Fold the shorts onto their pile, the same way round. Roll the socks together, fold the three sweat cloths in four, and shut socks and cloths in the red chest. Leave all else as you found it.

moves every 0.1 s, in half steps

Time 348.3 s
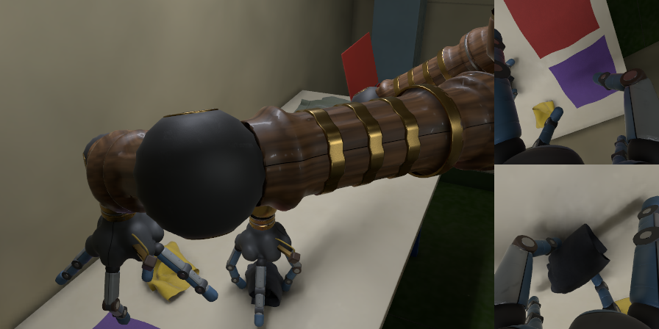C528 R502710489500600500401500512084t500450682i636500666m500554681r364500666e579624559 L441657426500600500480500402089t500554679i646500657m500446679r354500658e489547342

Rt500509502i488500508m500495502r512500508
Rt500510501i488500507m500495502r512500507
Rt500510500i488500507m500495501r512500507
R502502502t500510500i488500507m500495501r512500506
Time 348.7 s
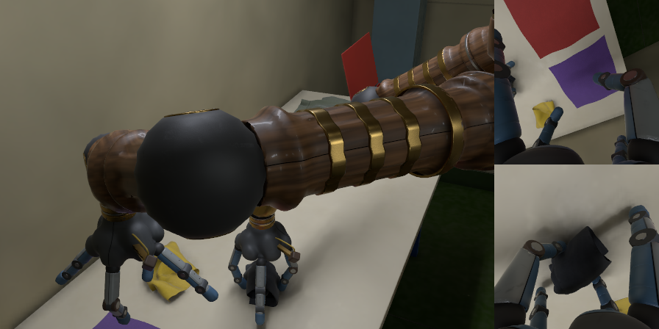C528 R502709489500600500401501512068t500461684i622500675m500548683r383500678e578623559 L442657426500600500480500402089t500554679i646500657m500446679r354500658e489547342

Rt500510500i487500506m500495501r509500504
Rt500510500i487500506m500495501r510500504
Rt500510499i487500505m500495501r511500504
Rt500510499i487500505m500495501r511500504
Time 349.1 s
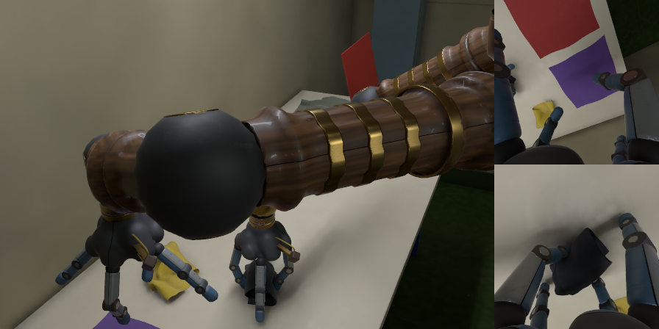C528 R502709490500600500401500512054t500472684i608500682m500545684r395500683e579623559 L442657426500600500480500402089t500554679i646500657m500446679r354500658e489547342

Rt500512498i487500504m500495501r509500503
Rt500514496i488500503m500495501r506500502
R506498500t500516493i492500502
R506488500t500512494i493500501m500495501r503500500
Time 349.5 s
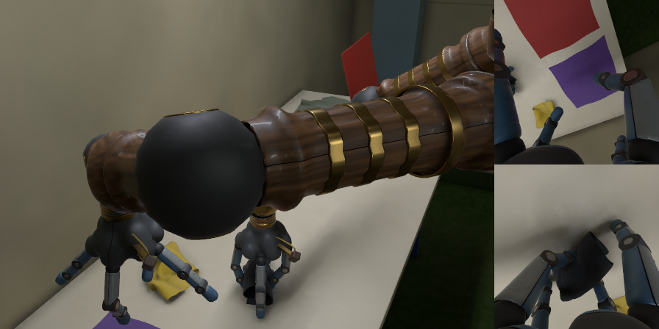C528 R502709489499600500401499512036t500487680i594500686m500543686r404500686e579623560 L441657426500600500480500402089t500554679i646500657m500446679r354500658e489547342

R502480502i493500501m499495500e488486502
R502476502m500493499r502500500
R506470504i494500501m500490498r505500501
R510462510i495500500m500490498r506500501
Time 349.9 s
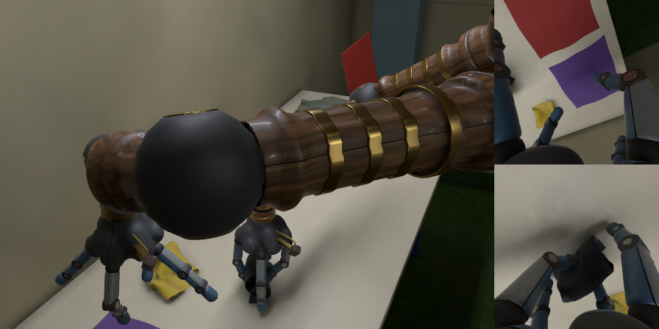C528 R502704490500600500401500512024t500493677i587500687m500538686r407500686e578621561 L441657426500600500480500402089t500554679i646500657m500446679r354500658e489547342

R512458512i495500500m500490498
R512456512i496500500m500490498r504500500
R512456512i495500500m500490497r504500500
R512458514m500490497r504500500e496480516
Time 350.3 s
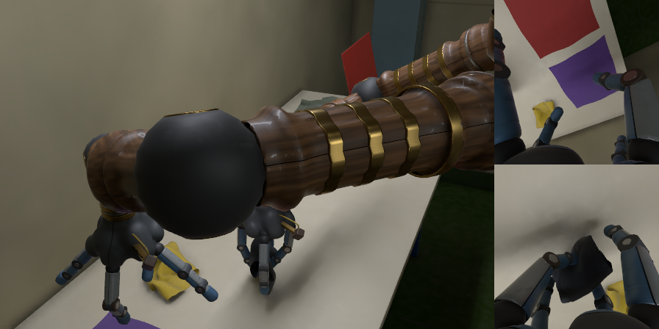C528 R505694492500600500401500512018t500492678i581500687m500530685r414500687e580619565 L442657426500600500480500402089t500554679i646500657m500446679r354500658e489547342

R508472510t500504497i496500500m500489497r505500500
R504488504t500504497i496500500m500490497r505500500
Rm500489496r505500500
Rt500504497i497500499m500489496r505500500
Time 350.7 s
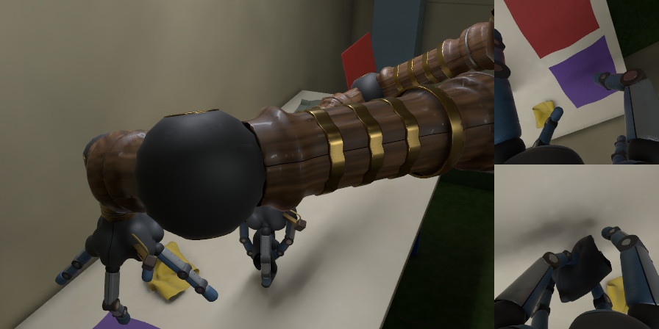C528 R505691493500600500401500512015t500492677i576500687m500526684r419500687e579617567 L441657426500600500480500402089t500554679i646500657m500446679r354500658e489547341

Rt500505497i497500499m500489496r505500500
Rt500506496i497500499m500489496
Ri496500499m500489496r504500499
Rt500506496i495500499
Rt500507495i495500499m500488495r503500499
Rt500506496i495500499r504500499
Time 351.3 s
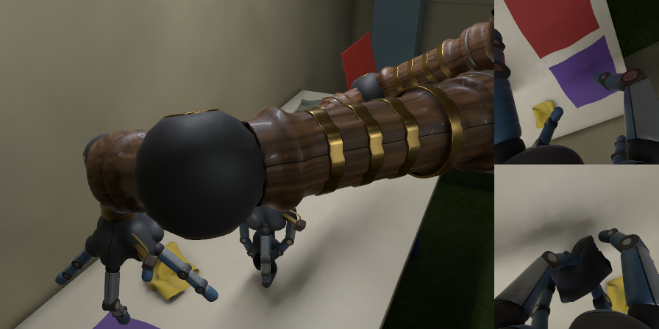C528 R505691493500600500401500512013t500493676i568500685m500525684r427500686e579617567 L441657426500600500480500402089t500554679i646500657m500446679r354500658e489547342

R510492512i496500499r505500499
R529474539500504500500i496500499r505500499
R544460563500506500500i496500499r505500499
R550458571500506500500i496500499r505500499e553482555
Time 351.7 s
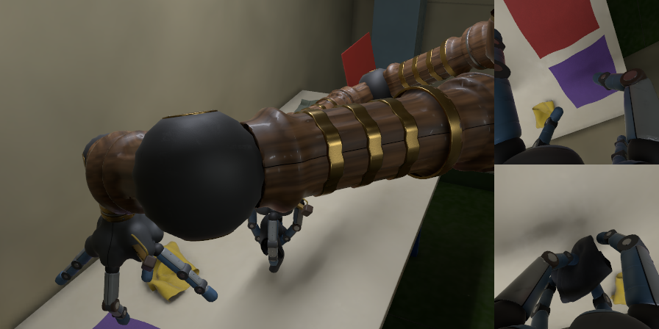C528 R512685503500600500401500515013t500493676i564500684m500525684r433500685e586616574 L441657426500600500480500402089t500554679i646500657m500446679r354500658e489547342

R550458571i496500499r505500499
R548456571500504498500i496500498r504500499
R548456571500506498500r504500499
R548458571500506498500i497500498r504500499e557478545
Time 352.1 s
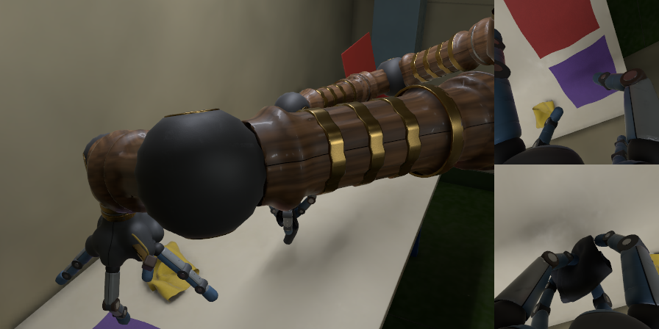C528 R522676519499600500402499518013t500493676i559500682m500525684r438500684e600612585 L441657426500600500480500402089t500554679i646500657m500446679r354500658e489547341

R548458569500506498500i496500498r504500498e557474543
R550456571502506498500i496500498e559476539
R550458573502506500500i496500498r503500498e565476536
R554468575500506498500i496500498r504500498e573480534
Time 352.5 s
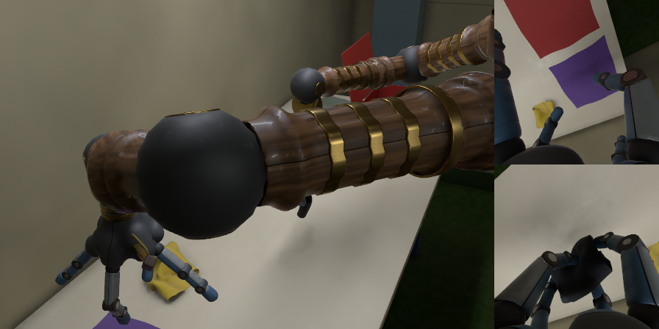C528 R532667534499600500403499523013t500493676i554500680m501525684r442500682e615607594 L442657426500600500480500402089t500554679i646500657m500446679r354500658e489547341

R556474581500506498500r504500498e579480530
R556478583500506498500r504500498e581480526
R558478581500506498500r503500498e581480522
R558476581500506498500e580478518
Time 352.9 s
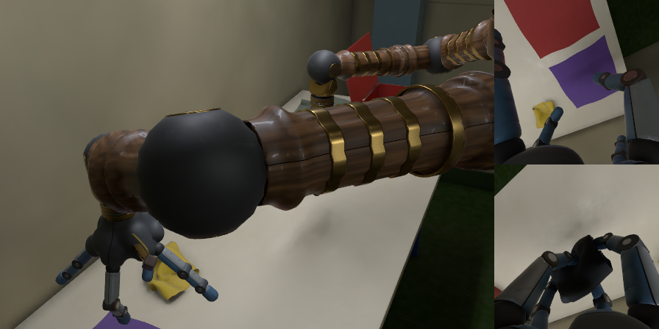C528 R545662552500600500404500527012t500493676i552500679m501525684r447500679e634603600 L442657426500600500480500402089t500554679i646500657m500446679r354500658e489547341

R556476581500508500500e576478512
R556478581502508500500r501500500e576478510
R558476579502506498500e576476508
R556476579500506498500e572476504
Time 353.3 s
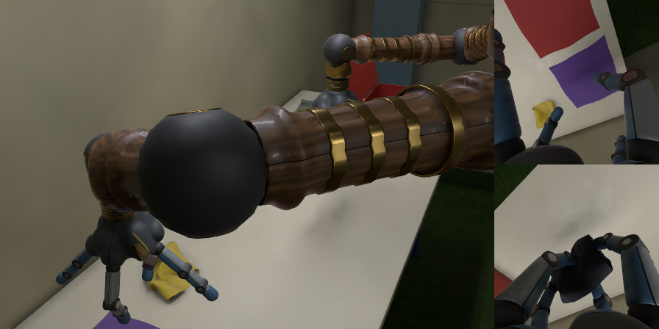C528 R557657570500600500405500532012t500493676i552500679m501525684r447500679e654598603 L442657427500600500480500402089t500554679i646500657m500446679r354500658e489547341

R556476581500506498500e570476500
R556476581500506500500e566476496
R556476579502508500500e564476494
R556478579502508498500e558476495
